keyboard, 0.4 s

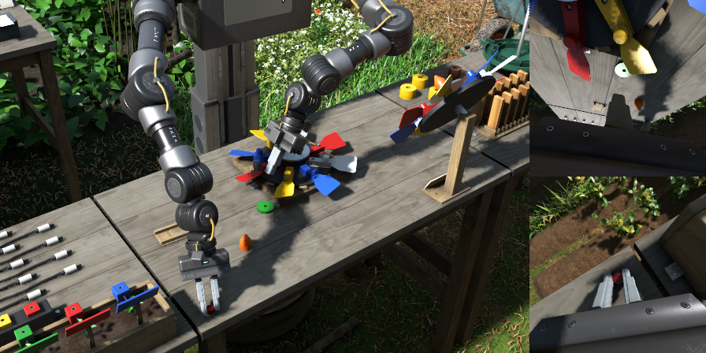R -124 1101 1004, 13 87 -48, -96 0 -26, 18. L 15 1003 1396, -40 86 -31, 61 0 -80, 0. Base. Camera 1119, 0 59 81, 100 0 0

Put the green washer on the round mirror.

R> x18 L> a2 f10 s3 i1 e3 l2 z40
